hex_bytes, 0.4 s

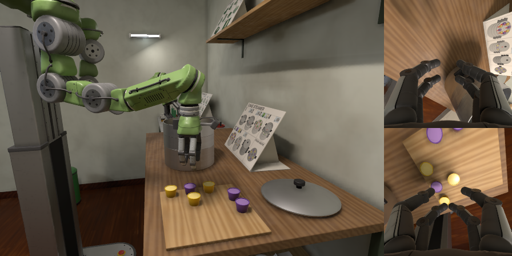R -10 251 661, -1 100 1, -20 1 -98, 50, tips 18 -33 146, 18 33 147, -18 8 147, -18 -8 147. L -100 218 1309, 36 92 -17, 84 -40 -38, 30, tips 18 23 147, 18 -23 146, -18 -23 147, -18 23 146. Base. Camera 1242, 0 21 98, 100 2 0

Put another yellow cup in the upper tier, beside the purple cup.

81A8CCAD07EF8118639BA8008008008008008008008008008008008007FD804801800800800C2C800800800800800800800800800800800800800800800
